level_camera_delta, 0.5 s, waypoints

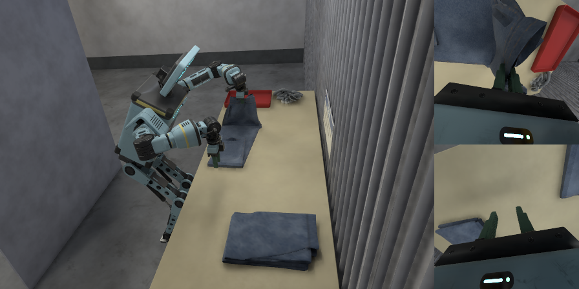R -96 918 1264, 1 100 0, 21 0 98, 40. L 76 911 1919, 9 91 41, 21 -42 88, 8. Base. Camera 1127, -6 54 84, 99 10 0

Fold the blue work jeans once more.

R500500500 L500499500499500499496 B500419499
